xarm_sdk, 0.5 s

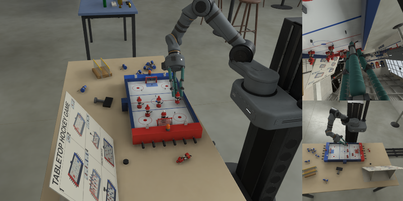R 390 -153 81, 9 73 -68, -90 -23 -38, 30. Base. Camera 723 852 739, -16 -82 -55, -98 19 1
arm.set_servo_cartesian([389.6, -152.9, 81.0, -151.0, 39.2, -56.1])
arm.set_gripper_position(197)
base.move(0.0, 0.0, 0.0)

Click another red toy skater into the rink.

arm.set_servo_cartesian([388.9, -151.8, 70.6, -151.5, 39.1, -56.8])
arm.set_gripper_position(132)
base.move(0.0, -0.2, 0.0)
